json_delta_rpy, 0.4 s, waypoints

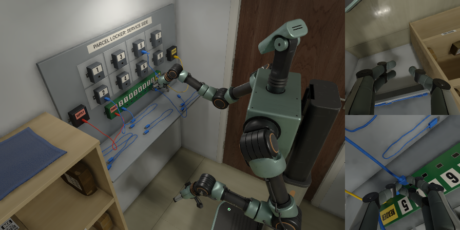R 751 -361 992, 68 -14 -72, 56 73 39, 0, tips 0 -10 145, 12 15 147, -12 -1 141. L 367 231 803, 56 -11 -82, 47 86 20, 26, tips 0 22 145, 12 -22 147, -12 -21 146. Base. Camera 98 849 1849, 32 -71 -62, -93 -37 -5

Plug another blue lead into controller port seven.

{"right": {"position": {"x": 17.0, "y": 0.8, "z": 1.5}, "rotation": {"roll": -3.6, "pitch": 0.4, "yaw": -1.8}, "thumb": {"thumb_x": 0.0, "thumb_y": 12.6, "thumb_z": -5.9}, "index": {"index_x": 0.0, "index_y": -23.3, "index_z": -11.5}, "middle": {"middle_x": 0.0, "middle_y": -0.5, "middle_z": -0.4}}, "left": {"position": {"x": 0.3, "y": 0.6, "z": -0.4}, "rotation": {"roll": 0.0, "pitch": 0.1, "yaw": 0.0}, "thumb": {"thumb_x": 0.0, "thumb_y": 0.1, "thumb_z": 0.0}, "index": {"index_x": 0.0, "index_y": 0.1, "index_z": -0.2}, "middle": {"middle_x": 0.0, "middle_y": -0.3, "middle_z": 0.1}}, "base": {"forward": 0.1, "left": -0.1, "turn_left": 0.0}}
